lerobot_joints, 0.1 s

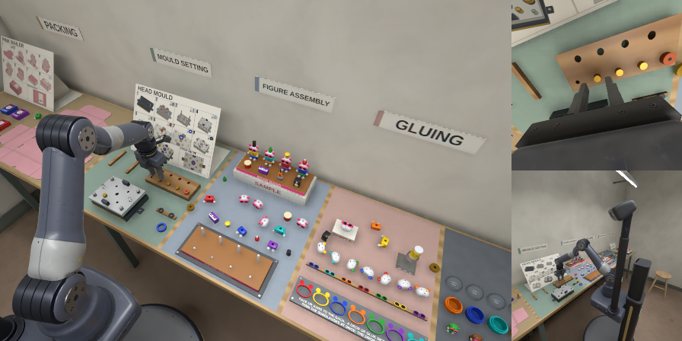R joints -18 52 70 0 58 19, 572 162 864, 0 0 -100, -3 -100 0, 33. Torso joints 491. Base. Camera 48 -525 1736, 61 29 -74, 43 -90 0
{"j1.pos": -17.5, "j2.pos": 52.1, "j3.pos": 70.2, "j4.pos": 0.0, "j5.pos": 57.8, "j6.pos": 19.1, "grip.pos": 30, "t1.pos": 491.0, "forward.pos": 0.0, "left.pos": 0.0, "turn_left.pos": 0.0}

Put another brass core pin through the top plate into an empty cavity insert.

{"j1.pos": -17.4, "j2.pos": 53.0, "j3.pos": 70.4, "j4.pos": -0.2, "j5.pos": 56.5, "j6.pos": 19.1, "grip.pos": 30, "t1.pos": 491.1, "forward.pos": 0.0, "left.pos": 0.0, "turn_left.pos": 0.0}
